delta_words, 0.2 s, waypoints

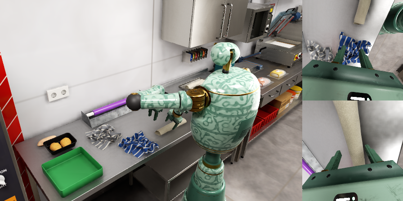R 172 1055 1562, -28 91 31, 61 41 -67, 73. L 34 907 1427, -11 99 13, 66 17 -73, 41. Base. Camera 1105, 1 48 88, 100 -3 0

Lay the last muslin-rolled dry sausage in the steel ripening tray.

R left 4 down 11 away 4 tipaway 1 tipleft 2 close 3 L right 0 B500500500
